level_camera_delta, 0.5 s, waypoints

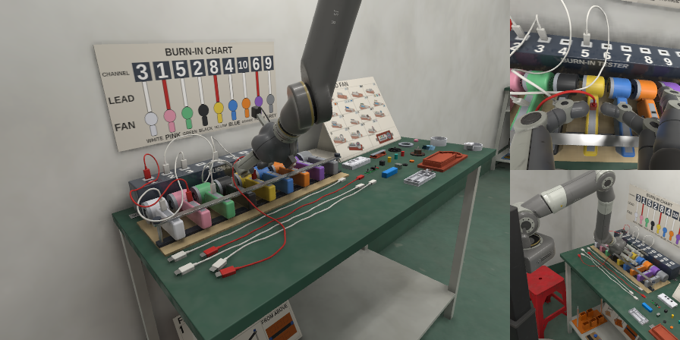R -20 257 750, -43 67 61, 79 -5 62, 17, tips 0 -22 158, 30 111 167, 0 19 160, -30 111 167. Base. Camera 341, -2 33 94, 100 7 0

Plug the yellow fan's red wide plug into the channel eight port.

R514476477500500500508t500493501i500513491m500507500r500513490
